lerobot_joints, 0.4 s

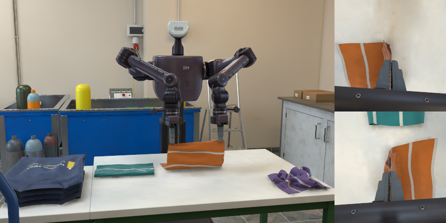R joints 108 21 -123 87 -61 11 66, 566 -118 945, 14 0 -99, -99 0 -14, 2. L joints 109 21 -125 87 -59 12 65, 568 120 945, 14 0 -99, 99 -1 14, 2. Torso joints 756. Base. Camera 2183 -396 1349, -98 15 -16, 15 99 0
{"right_j1.pos": 108.4, "right_j2.pos": 21.3, "right_j3.pos": -123.5, "right_j4.pos": 86.5, "right_j5.pos": -60.9, "right_j6.pos": 11.0, "right_j7.pos": 65.5, "right_grip.pos": 2, "left_j1.pos": 109.2, "left_j2.pos": 21.0, "left_j3.pos": -124.9, "left_j4.pos": 86.6, "left_j5.pos": -59.5, "left_j6.pos": 11.9, "left_j7.pos": 65.2, "left_grip.pos": 2, "t1.pos": 755.7, "forward.pos": 0.0, "left.pos": 0.0, "turn_left.pos": 0.0}

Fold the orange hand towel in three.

{"right_j1.pos": 110.3, "right_j2.pos": 22.2, "right_j3.pos": -122.6, "right_j4.pos": 87.3, "right_j5.pos": -62.4, "right_j6.pos": 11.8, "right_j7.pos": 65.1, "right_grip.pos": 0, "left_j1.pos": 110.7, "left_j2.pos": 21.6, "left_j3.pos": -123.8, "left_j4.pos": 88.7, "left_j5.pos": -60.8, "left_j6.pos": 11.6, "left_j7.pos": 66.4, "left_grip.pos": 0, "t1.pos": 755.6, "forward.pos": 0.0, "left.pos": 0.0, "turn_left.pos": 0.0}
